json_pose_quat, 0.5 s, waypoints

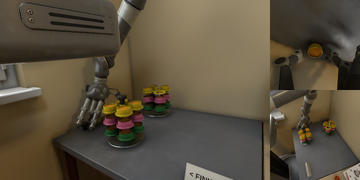R 401 352 39, -14 23 -96, -87 -50 0, 56, tips 0 -41 176, 30 124 157, 0 39 178, -30 122 159. Camera -59 -277 324, 76 61 -22, 61 -79 -8
{"arm": {"position": [0.401, 0.352, 0.039], "rotation": [0.065, -0.859, 0.495, 0.117], "gripper": 0.056, "thumb": [0.000, -0.041, 0.176], "index": [0.030, 0.124, 0.157], "middle": [0.000, 0.039, 0.178], "ring": [-0.030, 0.122, 0.159]}}

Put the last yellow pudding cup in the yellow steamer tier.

{"arm": {"rotation": [0.066, -0.859, 0.495, 0.116], "gripper": 0.046, "thumb": [0.000, -0.036, 0.176], "index": [0.030, 0.124, 0.158], "middle": [0.000, 0.033, 0.178], "ring": [-0.030, 0.124, 0.157]}}
